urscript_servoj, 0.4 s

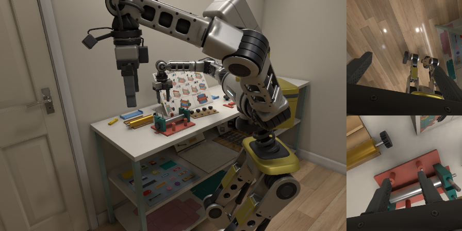R joints 71 88 -66 95 -90 96 73, 364 -504 142, -1 0 -100, -92 -40 0, 48. L joints -33 146 50 59 130 -111 16, 458 316 442, 0 0 -100, 0 -100 0, 110. Torso joints 371. Base. Camera 398 914 622, -6 -92 -38, -100 8 -5
servoj([1.2460, 1.5418, -1.1554, 1.6655, -1.5679, 1.6678, 1.2811]) # right
rq_move(143) # right
servoj([-0.5751, 2.5564, 0.8664, 1.0237, 2.2667, -1.9436, 0.2782]) # left
rq_move(0) # left
set_torso([0.371])
set_base([0.000, 0.000, 0.0000])

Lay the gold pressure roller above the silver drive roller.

servoj([1.3009, 1.4028, -1.2036, 1.4821, -1.6249, 1.6671, 1.8668]) # right
servoj([-0.5756, 2.5543, 0.8659, 1.0281, 2.2665, -1.9410, 0.2799]) # left
set_torso([0.373])
set_base([0.000, 0.000, 0.0001])
